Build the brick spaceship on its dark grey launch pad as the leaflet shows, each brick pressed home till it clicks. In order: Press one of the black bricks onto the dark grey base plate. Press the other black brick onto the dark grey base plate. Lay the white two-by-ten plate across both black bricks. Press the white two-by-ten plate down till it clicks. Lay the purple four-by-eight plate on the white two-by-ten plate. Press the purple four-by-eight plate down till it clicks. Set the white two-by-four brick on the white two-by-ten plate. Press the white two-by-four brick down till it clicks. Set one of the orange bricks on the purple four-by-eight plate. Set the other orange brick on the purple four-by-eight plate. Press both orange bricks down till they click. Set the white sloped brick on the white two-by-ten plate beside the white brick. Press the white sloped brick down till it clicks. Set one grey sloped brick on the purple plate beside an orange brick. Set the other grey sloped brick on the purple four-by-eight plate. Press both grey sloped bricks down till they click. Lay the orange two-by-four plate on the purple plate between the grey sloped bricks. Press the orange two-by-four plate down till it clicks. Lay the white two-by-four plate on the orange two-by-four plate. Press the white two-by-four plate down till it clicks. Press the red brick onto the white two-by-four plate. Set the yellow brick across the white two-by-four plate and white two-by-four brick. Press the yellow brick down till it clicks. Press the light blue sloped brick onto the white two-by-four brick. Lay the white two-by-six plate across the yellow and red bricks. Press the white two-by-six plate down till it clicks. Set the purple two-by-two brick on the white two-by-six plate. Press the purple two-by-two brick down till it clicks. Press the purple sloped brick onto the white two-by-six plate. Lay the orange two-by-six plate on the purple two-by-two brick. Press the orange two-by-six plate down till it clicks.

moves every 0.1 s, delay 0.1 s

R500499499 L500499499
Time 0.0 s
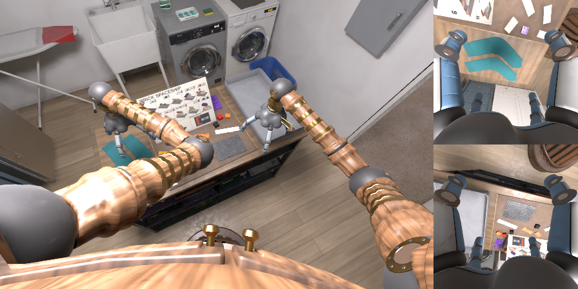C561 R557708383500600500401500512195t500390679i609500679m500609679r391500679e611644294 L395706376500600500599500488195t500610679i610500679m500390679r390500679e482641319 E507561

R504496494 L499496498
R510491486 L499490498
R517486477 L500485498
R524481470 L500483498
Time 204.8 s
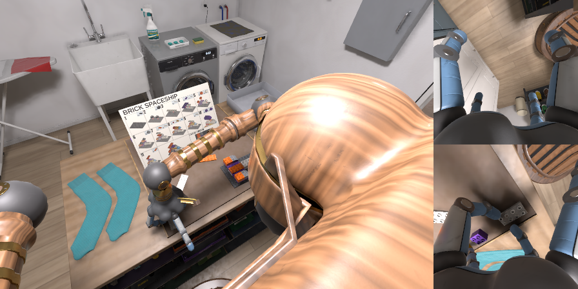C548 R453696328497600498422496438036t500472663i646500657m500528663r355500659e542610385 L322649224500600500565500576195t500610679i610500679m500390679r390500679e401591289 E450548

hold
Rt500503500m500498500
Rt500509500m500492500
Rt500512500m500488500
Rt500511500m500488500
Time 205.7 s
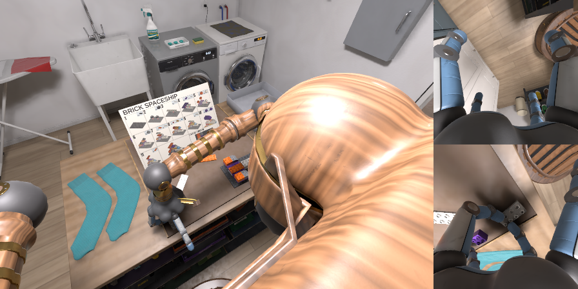C548 R453696329497600498422496438018t500482663i643500660m501519663r361500663e542610385 L322649224500600500565500576195t500610679i610500679m500390679r390500679e401591289 E450548

Rt500511492i492500506m499484488r506500505
Rt500507495i492500506m497490493r505500504
Ri492500505
Ri492500505r502500501
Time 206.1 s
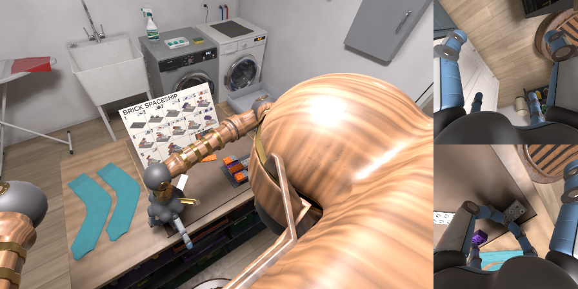C548 R453696328497600498422496438018t500482663i633500668m502519663r369500670e542610385 L322649224500600500565500576195t500610679i610500679m500390679r390500679e401591289 E450548

Ri492500505
R501498499i492500505
R503491501500502500500t500508494i491500504m497489492
R506482506500505500500i492500504m497488492
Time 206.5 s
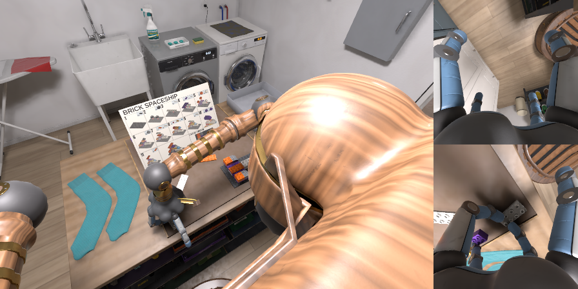C548 R453695329497600498421496438018t500482663i623500674m502519663r375500674e543610386 L322649224500600500565500576195t500610679i610500679m500390679r390500679e401591289 E450548

R514477516500512499500i494500503m497488491
R523475524500520499500t500509493m497487491
R531478528500524499500t500510492m497485489
R537481529500526499500t500511491m497483487
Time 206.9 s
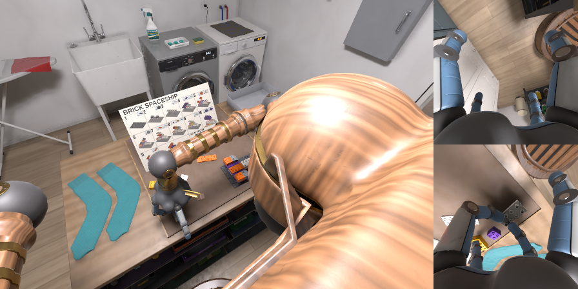C548 R461685337497600498409497458018t500482663i616500677m502519663r376500674e559605384 L322649224500600500565500576195t500610679i610500679m500390679r390500679e401591289 E450548

R539484529499527499500t500513490m496481486
R539486528499527499500t500514489m496479484
R539488528500527498500
R540488528501527498500
